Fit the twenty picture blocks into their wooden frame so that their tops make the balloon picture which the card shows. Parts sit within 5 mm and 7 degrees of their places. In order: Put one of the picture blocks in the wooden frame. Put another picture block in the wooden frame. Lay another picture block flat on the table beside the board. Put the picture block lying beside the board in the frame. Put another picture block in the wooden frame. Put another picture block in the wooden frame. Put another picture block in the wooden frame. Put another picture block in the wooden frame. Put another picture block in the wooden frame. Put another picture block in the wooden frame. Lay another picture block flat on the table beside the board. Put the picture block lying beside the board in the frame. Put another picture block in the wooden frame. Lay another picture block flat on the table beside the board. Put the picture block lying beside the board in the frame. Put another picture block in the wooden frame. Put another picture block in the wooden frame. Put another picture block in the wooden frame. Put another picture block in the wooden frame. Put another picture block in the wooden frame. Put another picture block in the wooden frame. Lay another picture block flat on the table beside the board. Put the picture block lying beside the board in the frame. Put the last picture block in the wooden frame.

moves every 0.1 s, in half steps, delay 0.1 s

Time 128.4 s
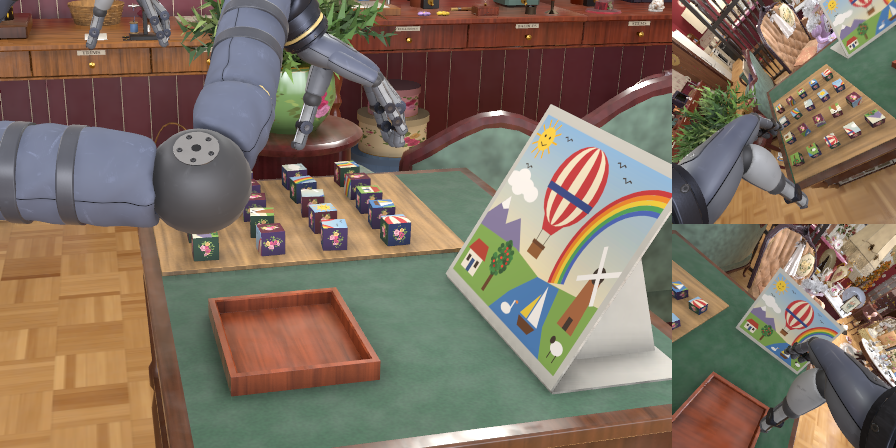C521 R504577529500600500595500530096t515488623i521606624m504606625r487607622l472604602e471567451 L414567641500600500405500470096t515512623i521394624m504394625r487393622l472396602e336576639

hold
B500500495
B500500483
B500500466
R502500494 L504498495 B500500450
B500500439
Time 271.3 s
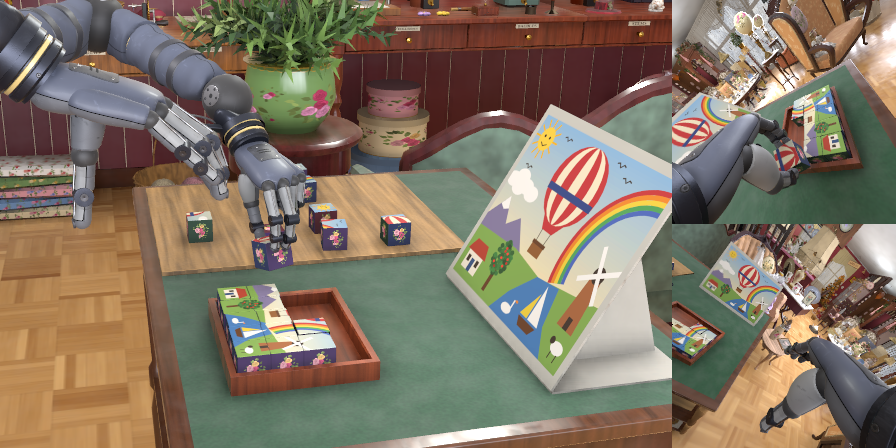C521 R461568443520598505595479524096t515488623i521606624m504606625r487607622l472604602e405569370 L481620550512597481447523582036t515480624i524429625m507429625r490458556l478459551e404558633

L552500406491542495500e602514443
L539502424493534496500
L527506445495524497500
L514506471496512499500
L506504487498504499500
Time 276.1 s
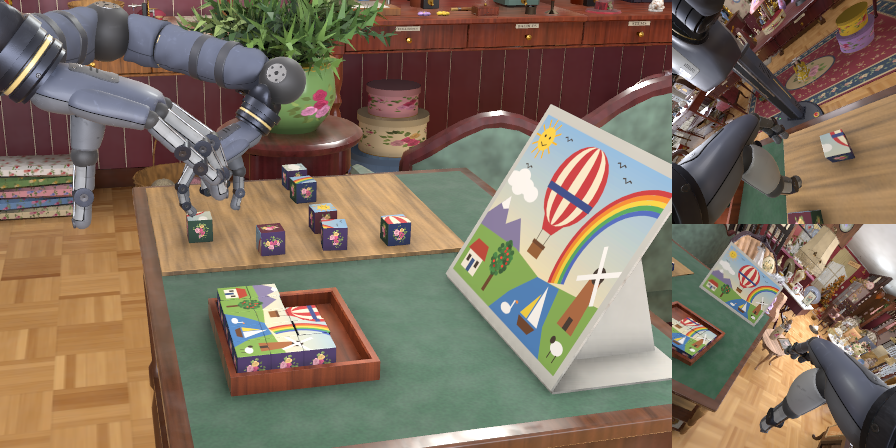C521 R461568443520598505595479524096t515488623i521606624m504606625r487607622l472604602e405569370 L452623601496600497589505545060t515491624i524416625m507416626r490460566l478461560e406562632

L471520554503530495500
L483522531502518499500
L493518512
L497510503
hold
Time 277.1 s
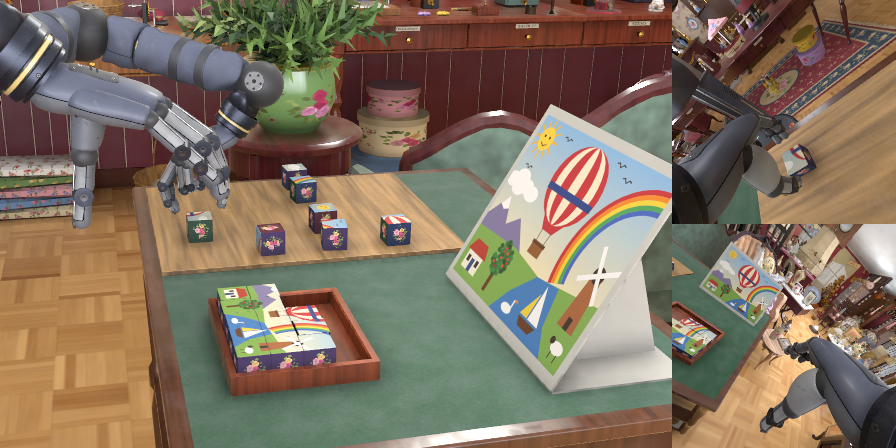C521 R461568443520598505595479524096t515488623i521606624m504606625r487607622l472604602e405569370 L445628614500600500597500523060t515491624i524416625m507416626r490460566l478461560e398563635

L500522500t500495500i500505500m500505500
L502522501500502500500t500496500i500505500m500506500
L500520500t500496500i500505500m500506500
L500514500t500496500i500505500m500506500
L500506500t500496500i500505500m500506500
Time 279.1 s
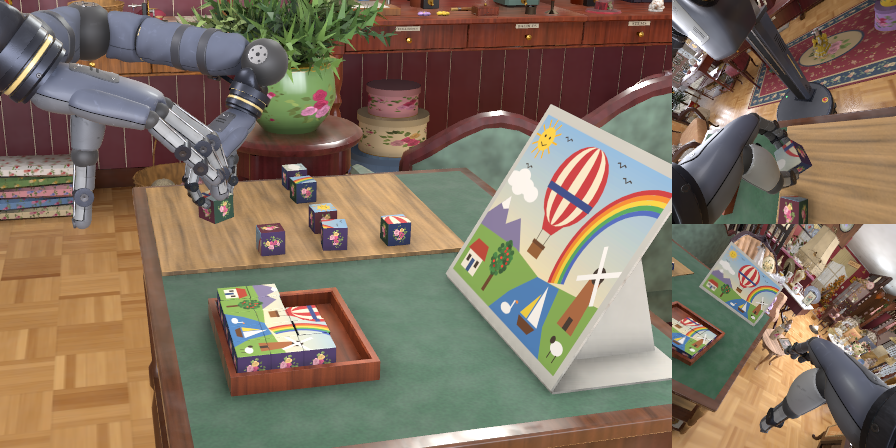C521 R461568443520598505595479524096t515488623i521606624m504606625r487607622l472604602e405569370 L455620598504600505565494576036t515480624i524429625m506430626r490460559l479461553e399562635

L537500438505428497500
L538500436505428497500r500499499l500499499
L538502436507428498500
L537500438507428498500
L539500438506428500500r499499499l500499499
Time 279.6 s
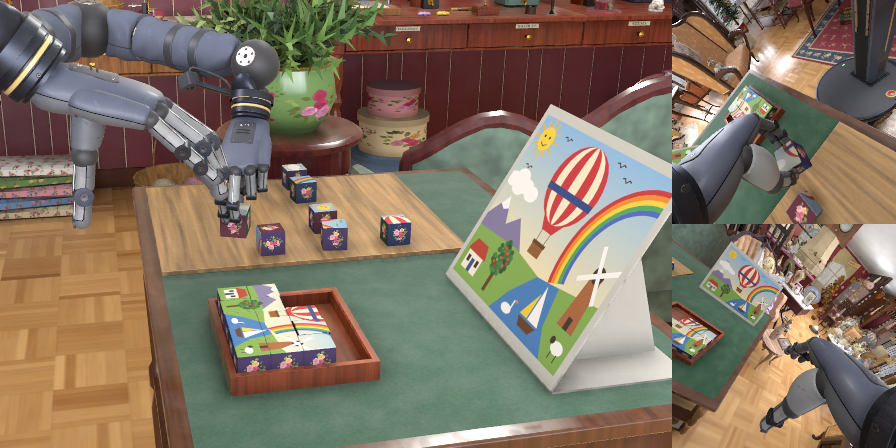C521 R461568443520598505595479524096t515488623i521606624m504606625r487607622l472604602e405569370 L465620582499599513505487599036t515480624i524429625m506430626r490459557l478459552e400561634

L539500438506430500500
L539500438506430500500
L539500438506428502500e547486479
L539500438506428502500
L539500438506428502500
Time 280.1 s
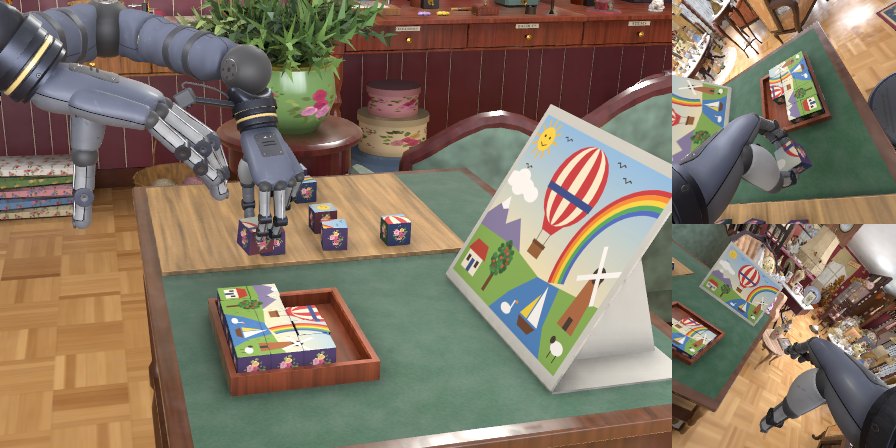C521 R461568443520598505595479524096t515488623i521606624m504606625r487607622l472604602e405569370 L475620566488598515444481581036t515480624i524429625m506430626r490458556l478458551e409560631

L539500440505428503500
L539500440503428505500
L539500440503428505500e575482446
L538500442502430507500
L538498444500432506500
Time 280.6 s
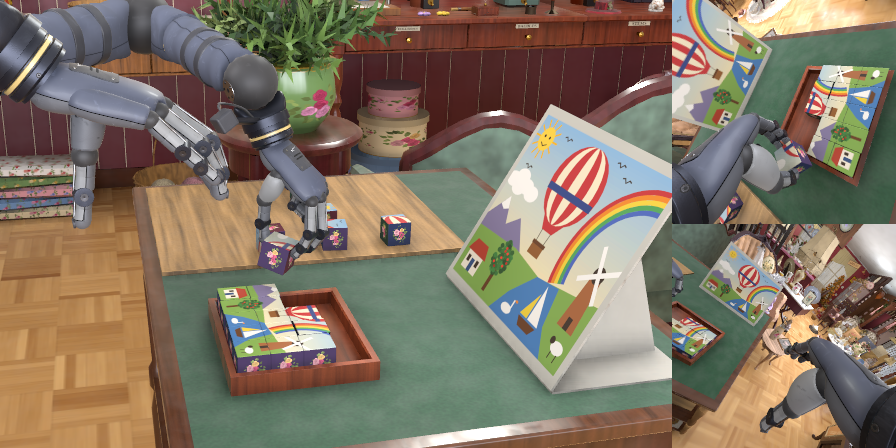C521 R461568443520598505595479524096t515488623i521606624m504606625r487607622l472604602e405569370 L485620550476597507408475529036t515480624i524429625m506430626r490458556l478458551e428556620

L532502449501436504500
L525504459501448504500
L518506470499464502500
L510508484500480500500
L503508495500492500500
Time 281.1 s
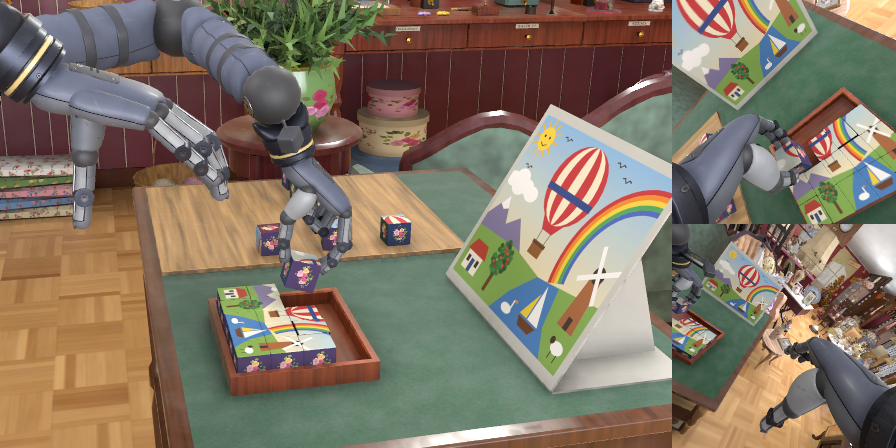C521 R461568443520598505595479524096t515488623i521606624m504606625r487607622l472604602e405569370 L493621537472596494406471480036t515480624i524429625m506430626r490458556l478458551e442555605

hold
L500502500
L500500500500500500500
hold
hold
L502504501501504504500t499489498i499505499m500506498r500499500
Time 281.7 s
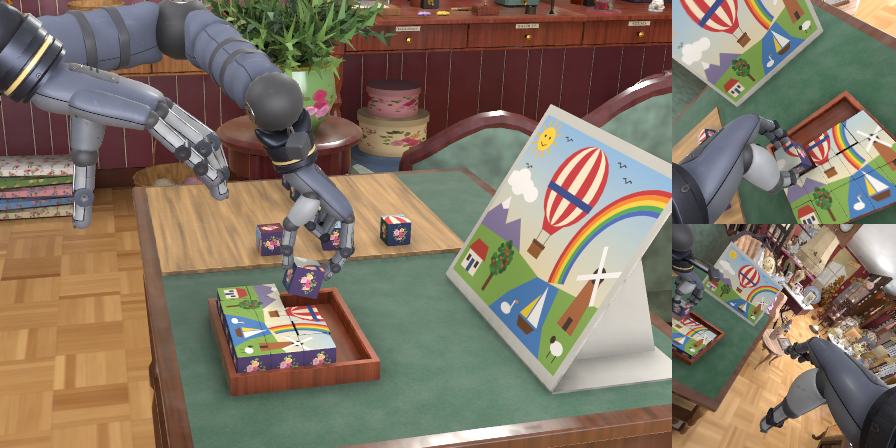C521 R461568443520598505595479524096t515488623i521606624m504606625r487607622l472604602e405569370 L493622536472596493407471477036t515480624i524429625m506430626r490458556l478458551e443556604

L503512503502506507500
L503522503e506504491
L502530501e503504497
L498532499
L498534499
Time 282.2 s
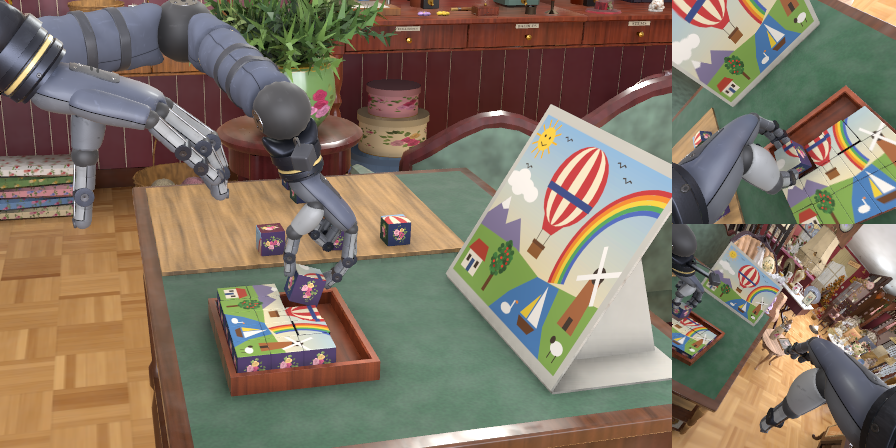C521 R461568443520598505595479524096t515488623i521606624m504606625r487607622l472604602e405569370 L494626537469595494408468479036t514480624i524429625m507430626r490457556l478458551e444556602

L497528495
L496520493
L495514495
L497510497
L499506498
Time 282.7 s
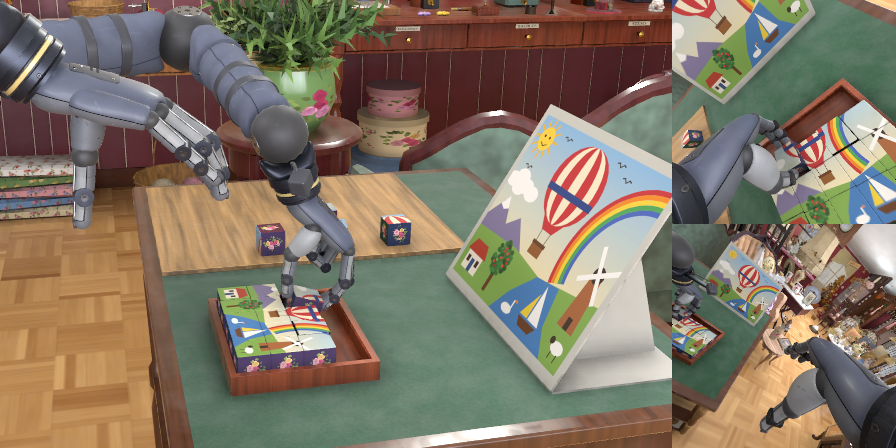C521 R461568443520598505595479524096t515488623i521606624m504606625r487607622l472604602e405569370 L493633536469595494408468479036t514480624i524429625m507430626r490457556l478458551e445560601

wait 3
Lt501495499i500502499m500503499
L500498500t501500500i500501500m500501500
Lt500501500i500498500m500498500
L500496500t500502500i500497500m500497500
L498486499t500503500i500496500m500496500
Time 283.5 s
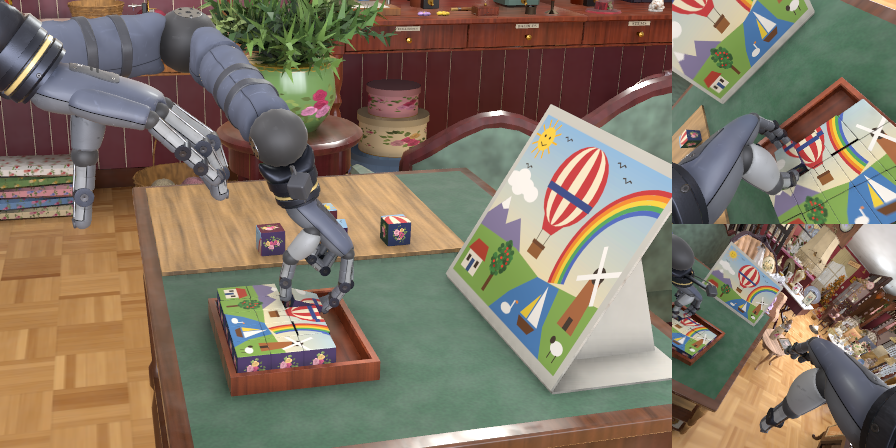C521 R461568443520598505595479524096t515488623i521606624m504606625r487607622l472604602e405569370 L493634535469595494408468479039t514482624i524428625m507428626r490457556l478458551e445560601

L498474499t500507500i500492500m500490500r500501502l500501501
L500458500t500509500i500489500m500488500r500502504l501503503
L501448504t501506500r500501503l500501504
L500462516502500501500m500496499r500501506l500501503
L497482532504500499500l501501505
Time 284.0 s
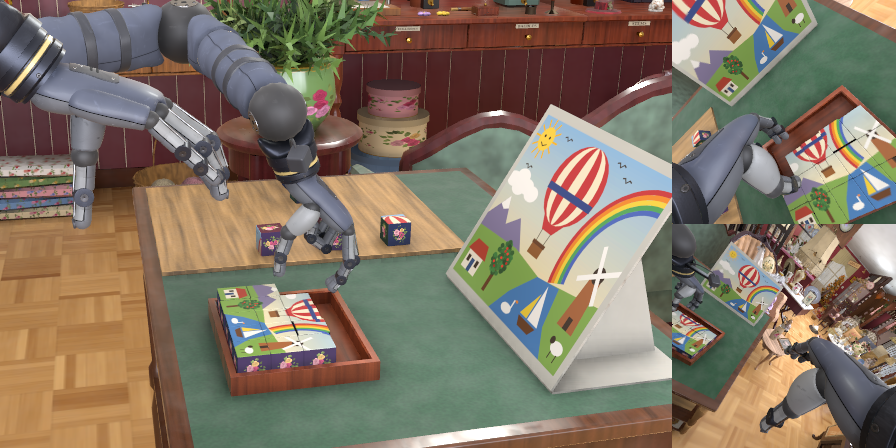C521 R461568443520598505595479524096t515488623i521606624m504606625r487607622l472604602e405569370 L493624537469595495407469479060t515491624i524416625m507415625r490459560l478460554e444556603

L494496561507500498500r500501505e472492536
L493500587507500496500r500500502l501500504e457494551
L492500608509500496500r500500502l500500502e444498562
L490500615511500497500e438500562
L489500619512498495500e435500557
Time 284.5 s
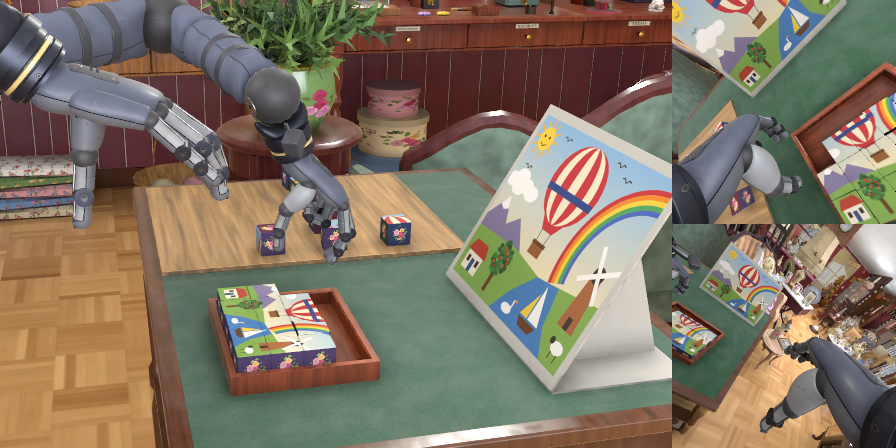C521 R461568443520598505595479524096t515488623i521606624m504606625r487607622l472604602e405569370 L491623557471596501407472477061t515491624i524416625m507415625r490460566l479461559e435555613

L489500619512498495500
L491500620512500495500
L491500620514500495500
L491500620514498495500
L491500620511498497500
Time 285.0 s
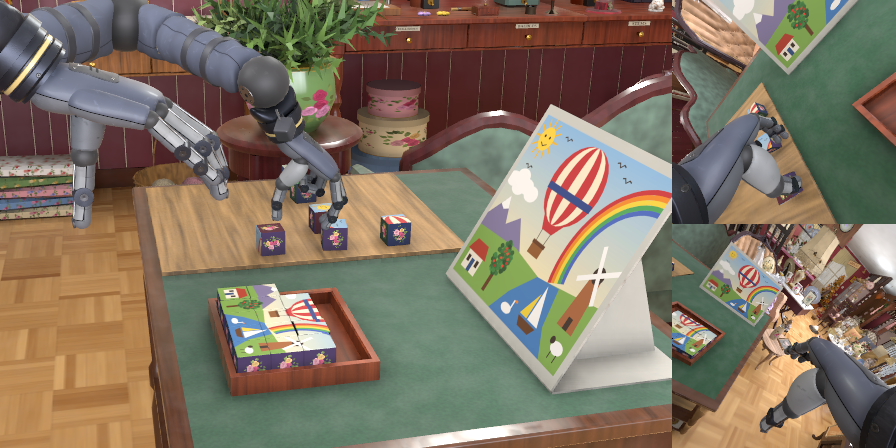C521 R461568443520598505595479524096t515488623i521606624m504606625r487607622l472604602e405569370 L489623590476596511406480473061t515491624i524416625m507415625r490460566l479461560e417557627

L491500620511498497500
L491500620514500495500
L489500617514500495500
L489500619512498495500
L491500620512498495500
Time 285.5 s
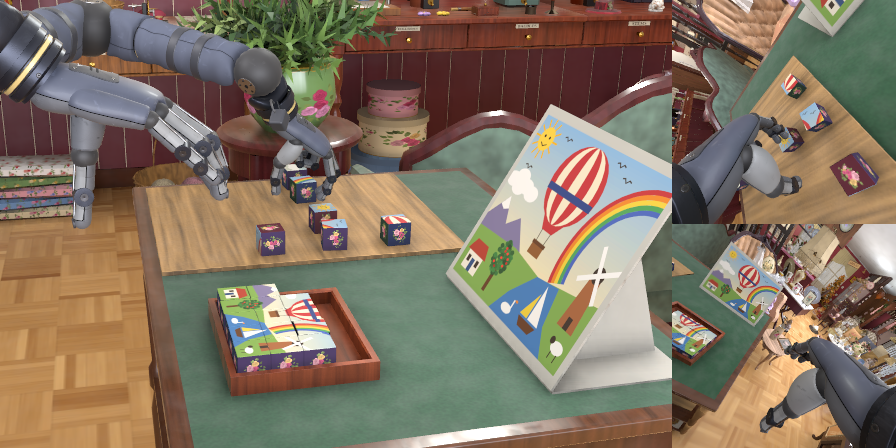C521 R461568443520598505595479524096t515488623i521606624m504606625r487607622l472604602e405569370 L486623622479595522406486470061t515491624i524416625m507415625r490460566l479461560e401561634

L491500620514498495500
L491500620514500495500
L491500620512500495500
L491500620512498495500
L491500618514498495500
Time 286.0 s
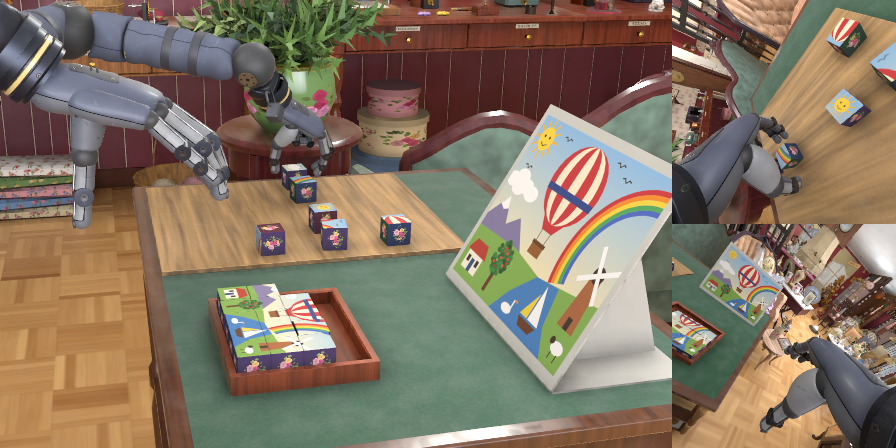C521 R461568443520598505595479524096t515488623i521606624m504606625r487607622l472604602e405569370 L484623654483593531405493468061t515491624i524416625m507415625r490460566l479461560e391562637

L490500613513500497500
L490502605511500497500
L494508583509500496500
L497516559507498496500
L497518532
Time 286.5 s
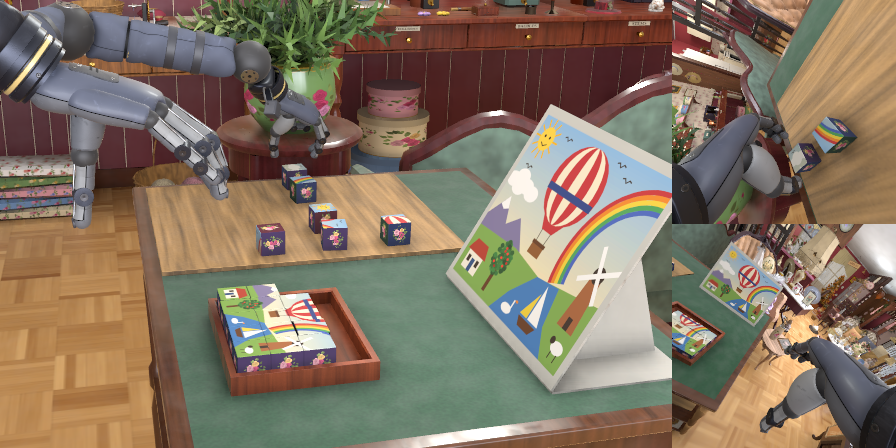C521 R461568443520598505595479524096t515488623i521606624m504606625r487607622l472604602e405569370 L482624681485590540406499467061t515491624i524416625m507415625r490460566l479461560e390563637

L499514512502500499500
L499508502
hold
L500500500
hold
L500500500t500495500i500505500m500504500
L500510500m500505500
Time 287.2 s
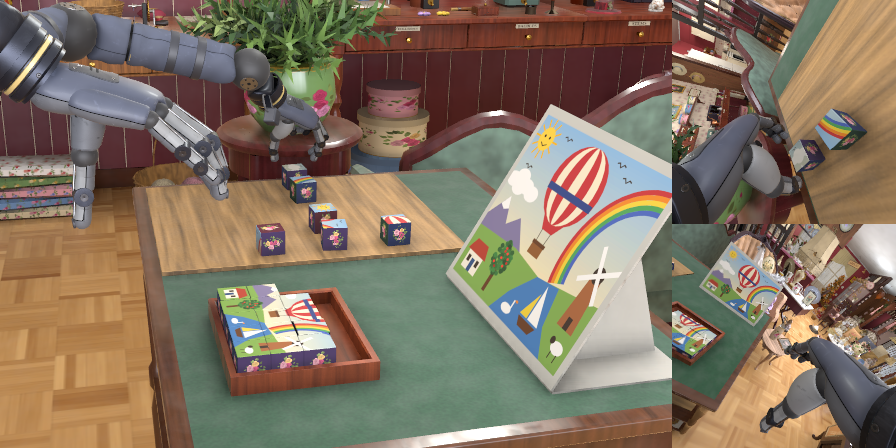C521 R461568443520598505595479524096t515488623i521606624m504606625r487607622l472604602e405569370 L482627685485590541406500467061t515491624i524416625m507415625r490460566l479461560e391563636

L500520500500502500500t500495500i500505500
L500526500t500496500i500505500m500505500
L500528500t500496500i500505500m500505500
L500524500t500496500i500505500
L500516500t500496500i500504500m500504500
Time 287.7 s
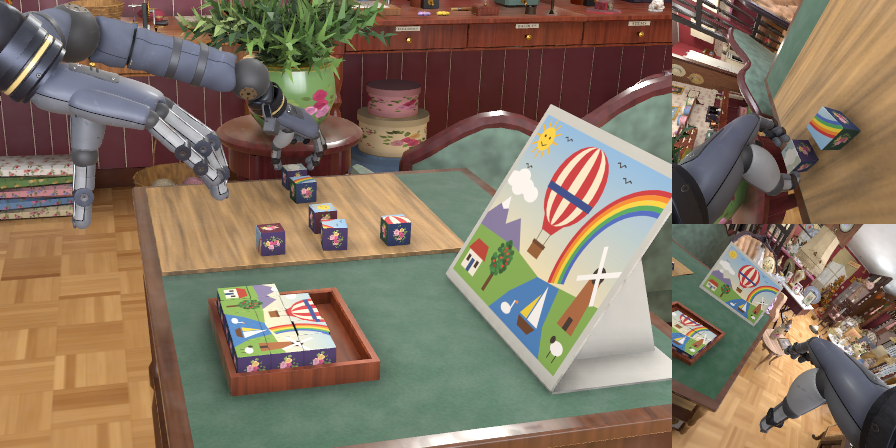C521 R461568443520598505595479524096t515488623i521606624m504606625r487607622l472604602e405569370 L482632685486590541405500468046t515484624i524424625m507423625r490460566l479461560e392564636

Lt500496500i500504500m500504500
Lt500496500i500504500m500504500
Lt500496500i500501500m500504500
Lt500501500i500499500m500504500
L498488499t500496500i500502500m500501500
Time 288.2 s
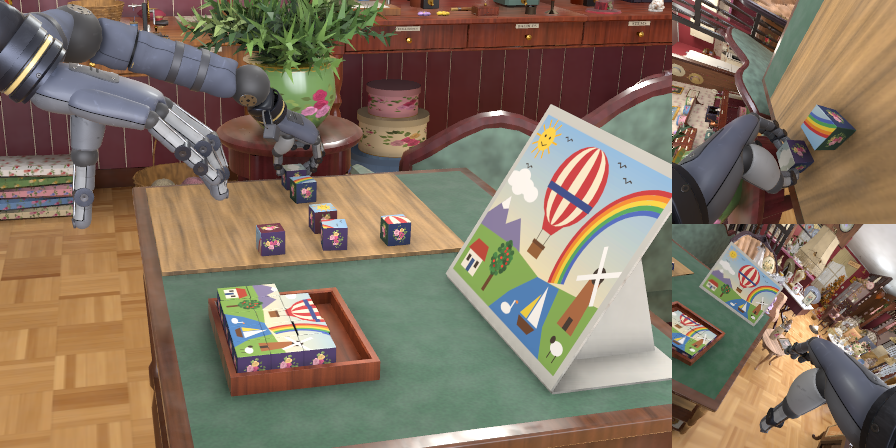C521 R461568443520598505595479524096t515488623i521606624m504606625r487607622l472604602e405569370 L482634685486590541405500468038t515480625i524428625m507428625r490460566l479461560e393564636

L499474496t500491498i500504499m499502499r500500497l500499498
L502448478t500488498i499505499m499503499l501500497
L503432457499500502500t500490498r500500497l501499497
L506442433499500504500t501490498i499506499m500506498r500500497l501499497
L506466417498500506500r500500497
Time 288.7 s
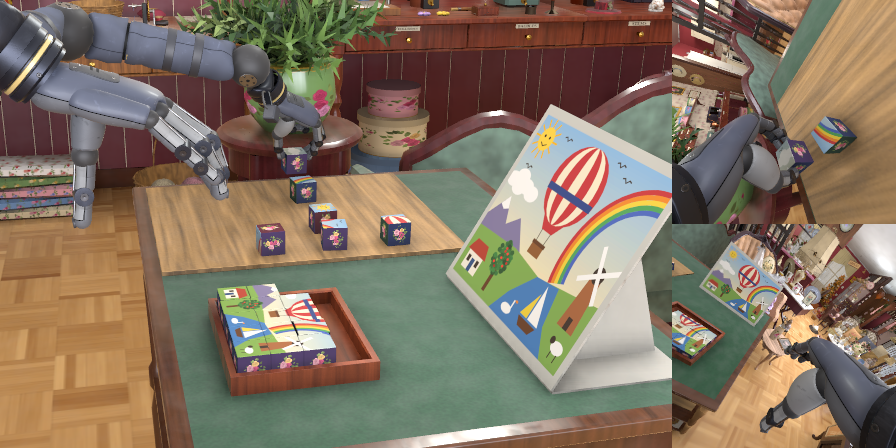C521 R461568443520598505595479524096t515488623i521606624m504606625r487607622l472604602e405569370 L482623678485590541405500468036t515479624i523428625m506428625r490460563l479460557e389563637

L509486399498502506500r500500497l500500498
L510496387496502507500m500505499r500500497l500500498
L510500378495502509500
L509500376497502510500r500499497l500499498
L509500374497502510500
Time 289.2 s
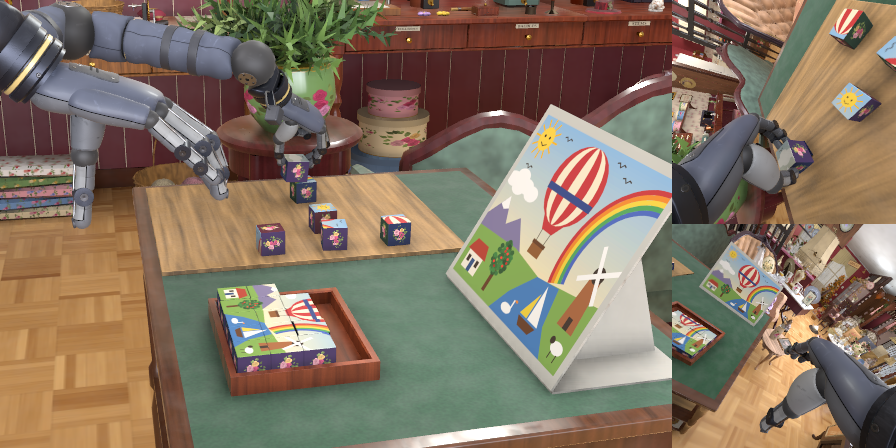C521 R461568443520598505595479524096t515488623i521606624m504606625r487607622l472604602e405569370 L484620646480590540405492470036t515479624i523428625m506428625r490459558l479460553e393563636

L509500376495502509500e551494487
Re497496497 L510500376495502509500t500490498r500499499l500499499e560490483
L510500376497502510500
L510500376497502510500
L509500374495502509500r499499499
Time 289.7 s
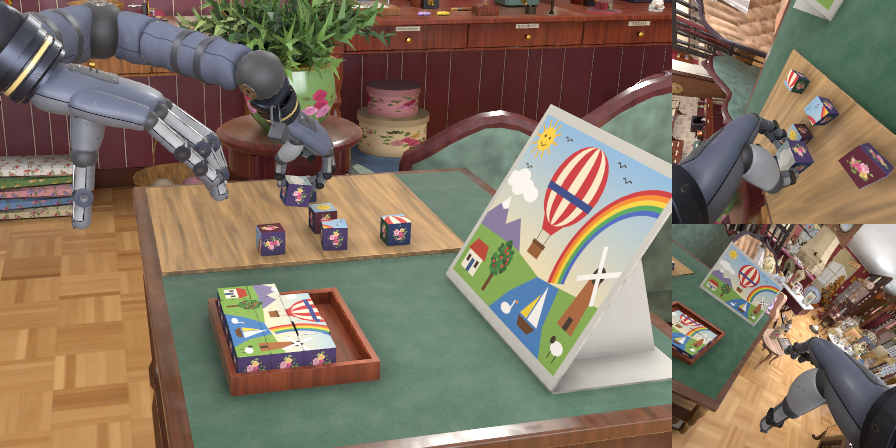C521 R461568443520598505595479524096t515488623i521606624m504606625r487607622l472604602e405568370 L487620613474589538405484472036t515479624i523429625m506428625r490458556l478458551e409561631

L509500376495502509500
Re500500500 L509500376497502510500e583490452
L509500376497502510500e586490442
L511498375497502510500e584492436
L510500376497504510500
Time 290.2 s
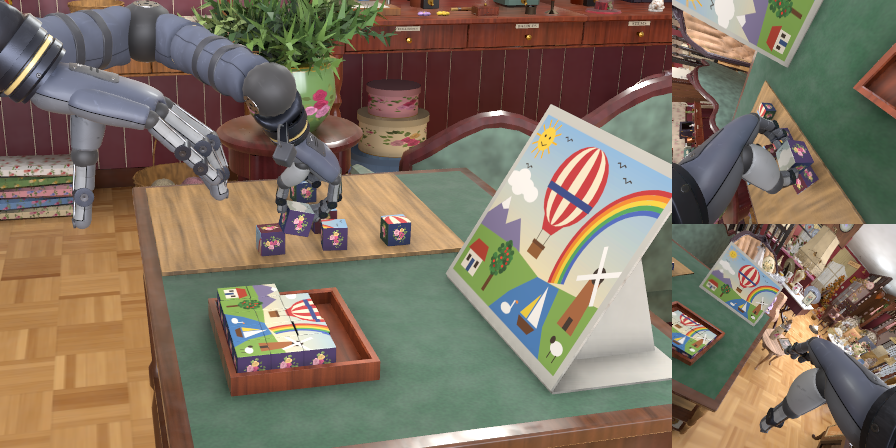C521 R461568443520598505595479524096t515488623i521606624m504606625r487607622l472604602e405568370 L489620583468588536406477474036t515479624i523429625m506428625r489457556l478458551e426560621

L510500376497504510500
L509500382497502510500
L507500390498502508500
L505504412498502506500e545502433
L505510437e530498450
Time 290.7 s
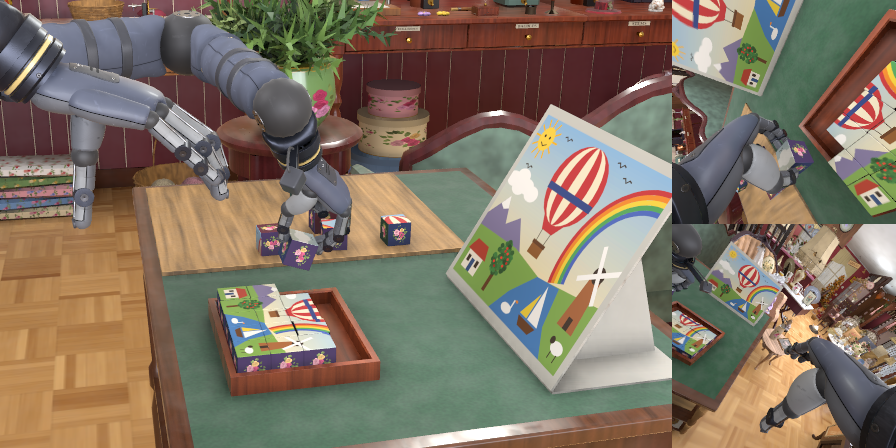C521 R461568443520598505595479524096t515488623i521606624m504606625r487607622l472604602e405568370 L491620552462585536408469477036t515479624i523429625m506428625r489457556l478458551e445561601

L503510466498500501500
L502506486
L501502498
hold
hold
hold
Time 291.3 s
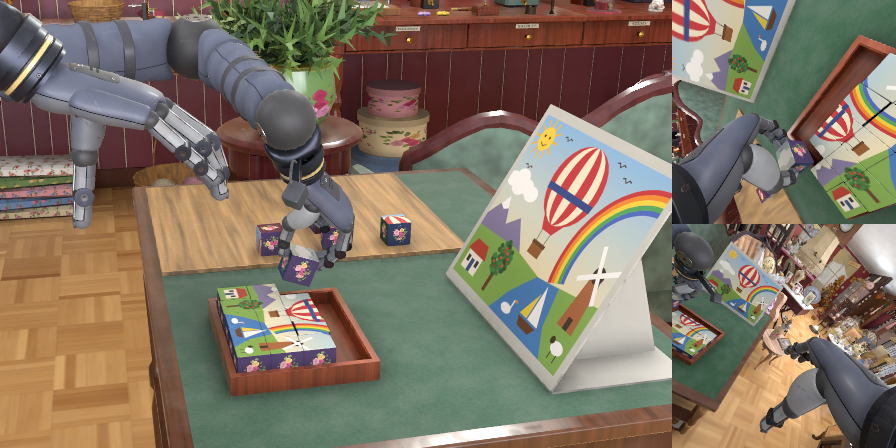C521 R461568443520598505595479524096t515488623i521606624m504606625r487607622l472604602e405568370 L491622545461585535408467477036t515479624i523429625m506428625r489457556l478458551e450561594

L498504501495498497500
L497508503489496493500
L497512503
L500518500
L502522494
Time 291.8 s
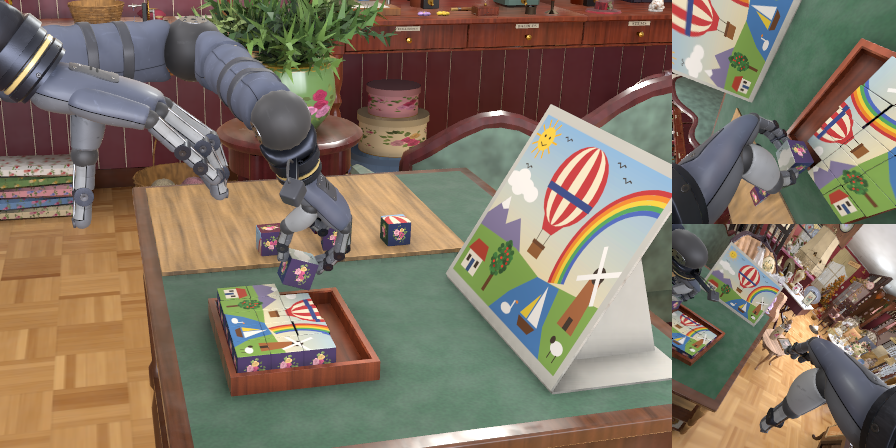C521 R461568443520598505595479524096t515488623i521606624m504606625r487607622l472604602e405568370 L491624546463588530408469477036t515479624i523429625m506428625r489457556l478458551e448562596

L502522492501500498500
L501522496
L498524499
L496522501
L494518500
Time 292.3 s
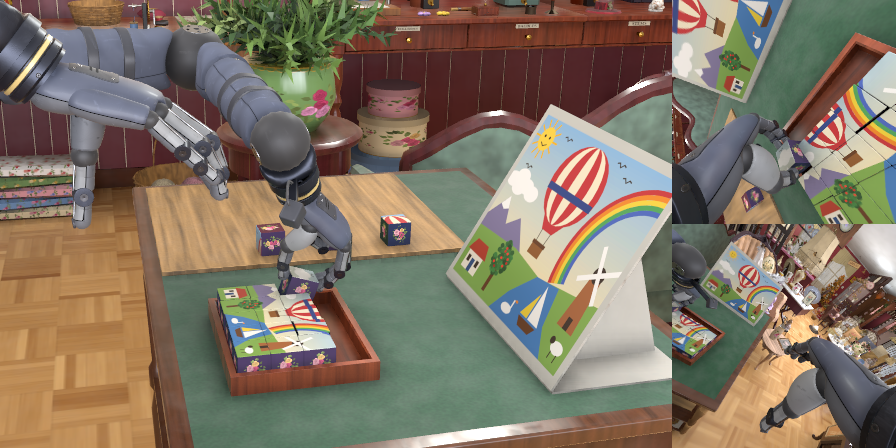C521 R461568443520598505595479524096t515488623i521606624m504606625r487607622l472604602e405568370 L491631545463588530408470477036t515479624i523429625m506428625r489457556l478458551e449565595

L494514498
L496512499
L498508499
hold
hold
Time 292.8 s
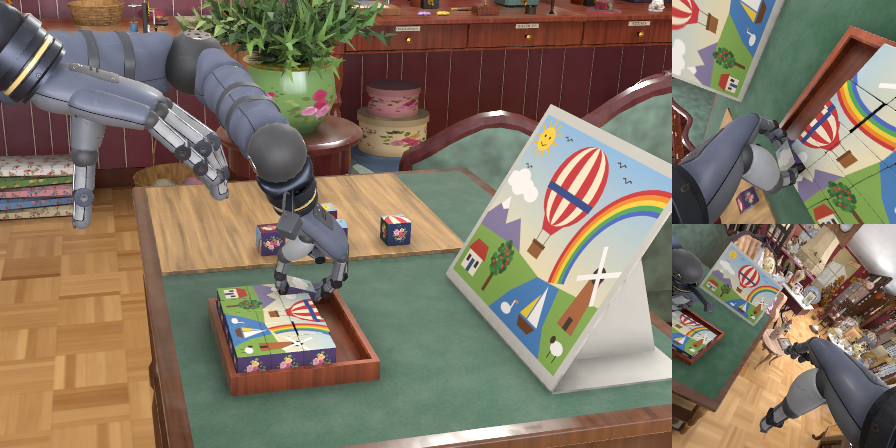C521 R461568443520598505595479524096t515488623i521606624m504606625r487607622l472604602e405568370 L490634544463588530408470477036t514479624i523429625m506428625r489457556l478458551e449567595

hold
Lt501495500i500503500m500503499
L498500501t500501500i500501500m500501500
Lt500502500i500499500m500499500
L500496500t500503500i500497500m500497500
L500486500t500504500i500496500m500496500
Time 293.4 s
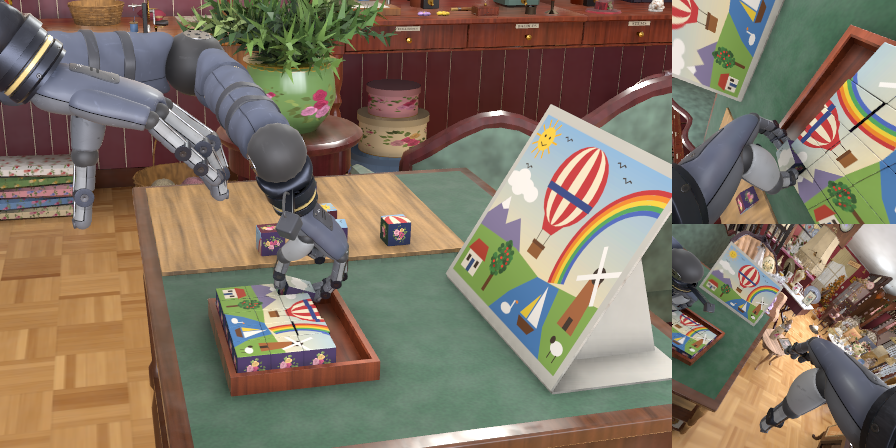C521 R461568443520598505595479524096t515488623i521606624m504606625r487607622l472604602e405568370 L490634545463588530408470477038t514480624i524427625m506427626r489457556l478458551e449567595

L500474500t500508500i500492500m500492500r500501502l500501501
L500456500t501509500i500491500m500490500r501503503l501502505
L499446504i500493500m500493500r500502506l500501503
L499458518498500499500i500496500r500501504l501502504
L498480537497498497500r500500503l501502503e480486534
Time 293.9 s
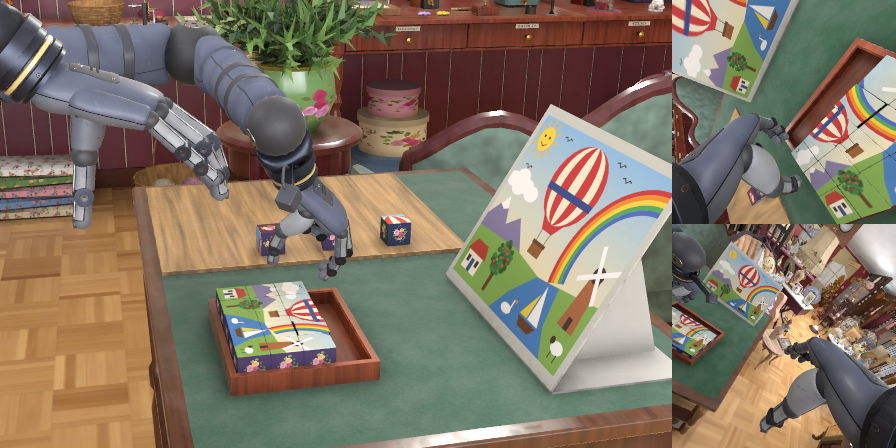C521 R461568443520598505595479524096t515488623i521606624m504606625r487607622l472604602e405568370 L490624545464588530407470477059t515490624i524417625m506416625r490460561l478460555e448564596

L498494570495496495500r500500502e462490556
L496500598494496492500r500500502l500500502e442496578
L494500621490494489500r500500502e419500592
L494498631491494487500r500500502l500500501e407500593
L493498635491494487500r500500502l500500501
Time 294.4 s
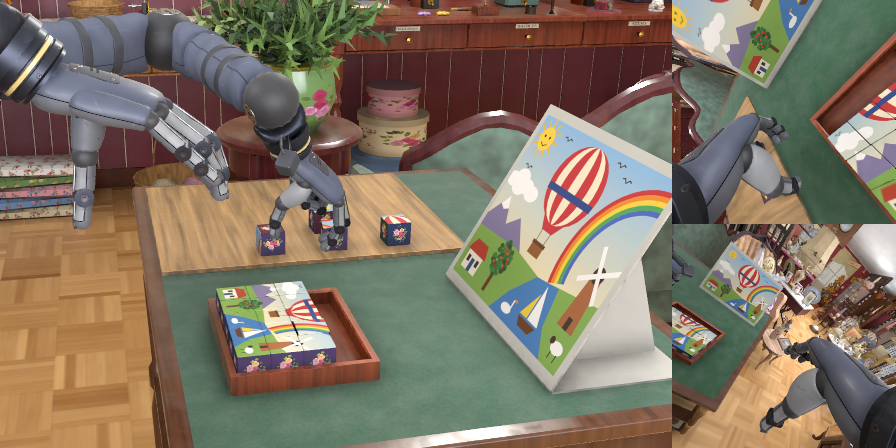C521 R461568443520598505595479524096t515488623i521606624m504606625r487607622l472604602e405568370 L490623568469592523407475475060t515491624i524416625m506416625r490460564l478461558e435562613

L493500635491494487500
L493500635491494487500
L495498635491494487500
L495498635491494487500
L495500633491494487500
